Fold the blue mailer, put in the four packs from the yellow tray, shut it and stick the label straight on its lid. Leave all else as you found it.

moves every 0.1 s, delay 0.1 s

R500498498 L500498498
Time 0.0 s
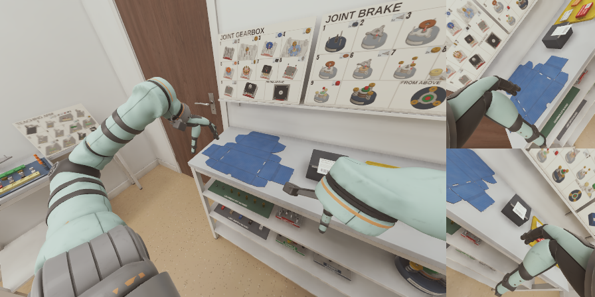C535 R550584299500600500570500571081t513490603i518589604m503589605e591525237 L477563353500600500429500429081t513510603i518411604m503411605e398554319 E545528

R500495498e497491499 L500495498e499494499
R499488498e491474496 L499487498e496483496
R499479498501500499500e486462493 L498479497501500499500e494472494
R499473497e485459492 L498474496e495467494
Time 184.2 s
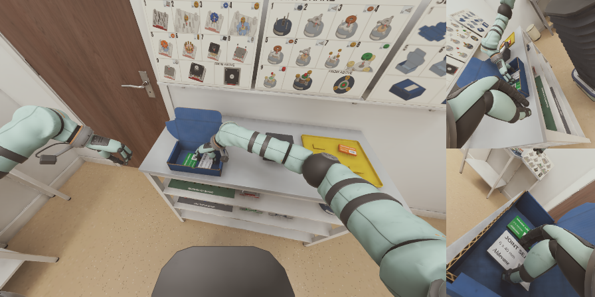C549 R481632348500600500403500526050t513506605i518569605m504569605e564582303 L414602325500600500402500479002t513468604i518453606m503453605e368565255 E500545

R502499499
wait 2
Rt500510500i499494500m500496500
Rt500503500i500498500m500499500
Rt500499500i500501500m500501500
Rt500499500i500501500
Rt500499500i500502500m500502500
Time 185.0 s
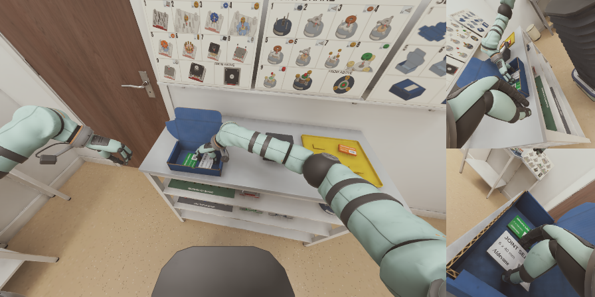C549 R481632348500600500403500526053t513505605i518570605m504570605e564582303 L414602325500600500402500479002t513468604i518453606m503453605e368565255 E500545

Rt500498500i500503500m500503500
Rt500495500i500508500m500509500
Rt500494500i500510500m500511500
Rt500497500m500511500
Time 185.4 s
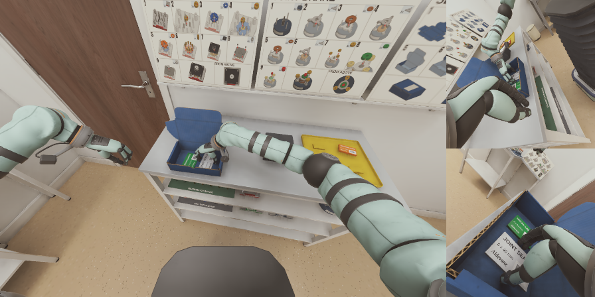C549 R481632348500600500403500526061t513501605i518576606m504575605e564582303 L414602325500600500402500479002t513468604i518453606m503453605e368565255 E500545

Ri500502500
Ri500499500
hold
R501497499
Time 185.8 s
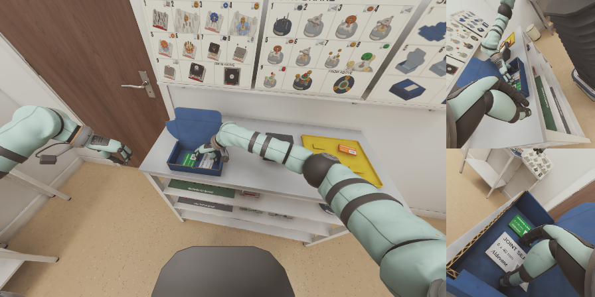C549 R481632348500600500403500526069t513499605i518580606m504582605e564582302 L414602325500600500402500479002t513468604i518453606m503453605e368565255 E500545

R501491499m500500501
R501483499m500498501
R501468499m500496500
R502456498
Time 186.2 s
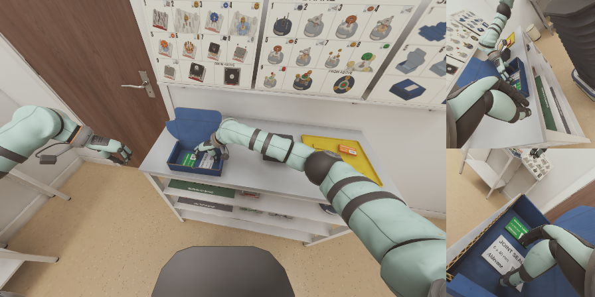C549 R481627348500600500403500526069t513499605i518579606m503582606e565580303 L414602325500600500402500479002t513468604i518453606m503453605e368565255 E500545

R508452495
R517455492500501500500
R531469489
R544484486499502500500
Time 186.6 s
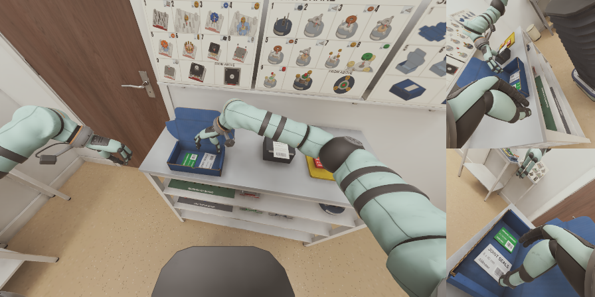C549 R486608346500600501404500527068t513499605i518579606m504580605e572570306 L414602325500600500402500479002t513468604i518453606m503453605e368565255 E500545

R550493484499503500500
R552496484499502500500
R552497485499504500500
R552497487499506499500
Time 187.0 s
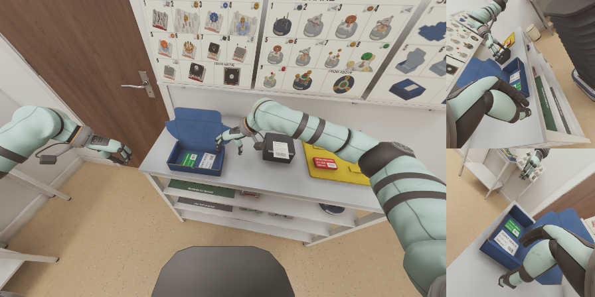C549 R508605339499600501405499531068t513499605i518579606m504580605e592568300 L414602325500600500402500479002t513468604i518453606m503453605e367565255 E500545

R552497491499510499500
R552498495499513500500
R549499498499516500500
R545500501499518500500
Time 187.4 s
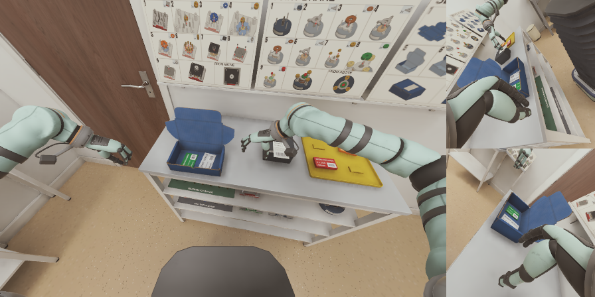C549 R530604336500600500411499546068t513499605i518579606m504580605e610564287 L414602325500600500402500479002t513468604i518453606m503453605e367565255 E500545

R542500502500518500500
R541499502500518499500
R540499503500518499500
R539499503500518500500
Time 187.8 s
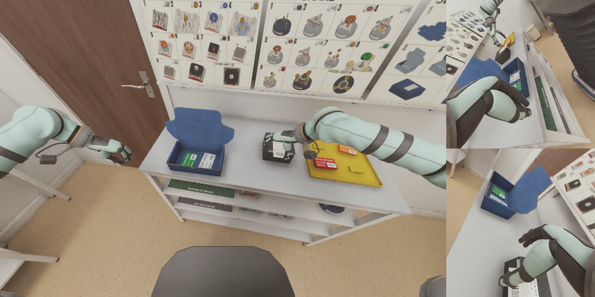C549 R549604337500600500428500570068t513499605i518579606m504580605e621559275 L414602325500600500402500479002t513468604i518453606m503453605e367565255 E500545

R539499503500518500500
R540499503500518499500
R540500502500518499500
R539499503500517500500
